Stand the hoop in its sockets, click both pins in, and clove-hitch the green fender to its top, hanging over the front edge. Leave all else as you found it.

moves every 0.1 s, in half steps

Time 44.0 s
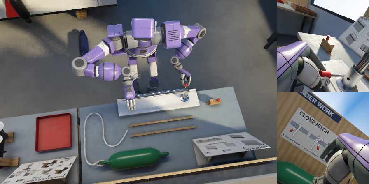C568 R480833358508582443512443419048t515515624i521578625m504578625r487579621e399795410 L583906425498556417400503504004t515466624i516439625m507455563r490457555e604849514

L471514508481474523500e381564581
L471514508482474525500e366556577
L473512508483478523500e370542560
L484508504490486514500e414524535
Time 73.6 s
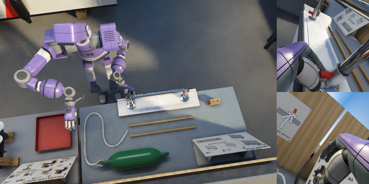C568 R386841324501582443503443418045t515517624i521577625m504577625r487578621e313798391 L470907396507550413402486485008t512468624i515436626m507455563r490457556e455880507

R529524423498508498500e562520470 L493488560500504500500t502511500i500491500m500500504r500501505
R528526421498510498500e567524472 L493484558498508498500m499500505r500501505
R528524421498510500500e563520478 L496480541495514497500t502506501i500496500m499501507r500501505
R530524419498508500500e570522479 L499474531495522497500m499501507r500501505
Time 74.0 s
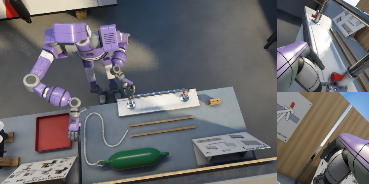C568 R391846308498582442497442418045t515517624i521577625m504577625r487578621e326802386 L469904407502549413401487490022t514478624i515428626m506455568r490458561e458872519

R530524419498508500500e574526483 L503468522493528497500t501499501m500500502r500501505
R528524421498510500500e579530486 L503466518493532495500t501499500m500500502e557444540
R528522421498510500500e587534489 L502464514493534493500m500500502e542444540
R527524425498508500500e590536494 L502464514491536493500m500500502e532442538
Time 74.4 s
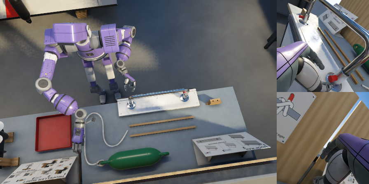C568 R397851291493581442492442419045t515517624i521577625m504577625r487578621e343808383 L469897411484545412401491513020t515477624i515428626m506456572r490459566e469861527

R517514453 L502462514491536495500m500500502e526440537
R507504483 L502464514491534495500e519444533
L502464514491534495500e512450528
L502464514493534493500e508454525
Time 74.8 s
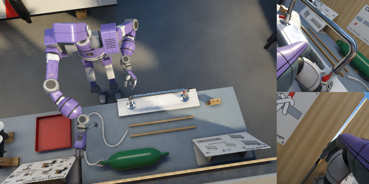C568 R399853285492581442490442419045t515517624i521577625m504577625r487578621e351811383 L468889414464541416408496538020t515477624i515428626m506456574r490459566e474849534

L502464512493534493500e505460521
L502464512491534495500e505464517
L502464512493534495500e506470511
L502462512493534495500
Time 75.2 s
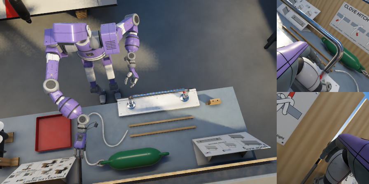C568 R399853285492581442490441420045t515517624i521577625m504577625r487578621e351811383 L468881417445539426420502560020t515477624i515428626m506456574r490459566e476841538

L502462512491534495500
L501466510491532495500
L501478506495520497500
hold
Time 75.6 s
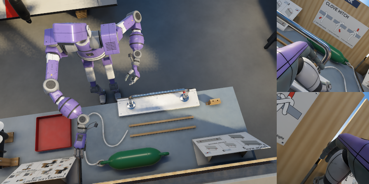C568 R399853285492581442490441420045t515517624i521577625m504577625r487578621e350811383 L468874420432538437435508575020t515477624i515428626m506456574r490459566e480835538

L500500500
hold
hold
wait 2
R500502498
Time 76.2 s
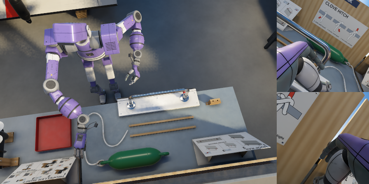C568 R399853285492581442490441420045t515517624i521577625m504577625r487578621e351811383 L468874420432538437435508575020t515477624i515428626m506456574r490459566e480835538

hold
hold
hold
R500506500e496514499 L500504500
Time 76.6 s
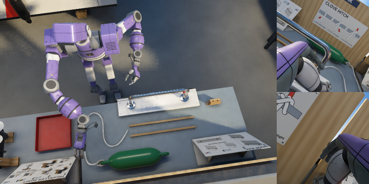C568 R399853285492581442490441420045t515517624i521577625m504577625r487578621e351811383 L468874420432538437435508575020t515477624i515428626m506456574r490459566e480835538

R500520500502500500500e489546496 L500516500e502508498
R500540500e483578493 L500530500e505514495
R500548500e481596493 L500540500502500500500e503522493
R498554500500500500500e485604494 L500550502e501532494
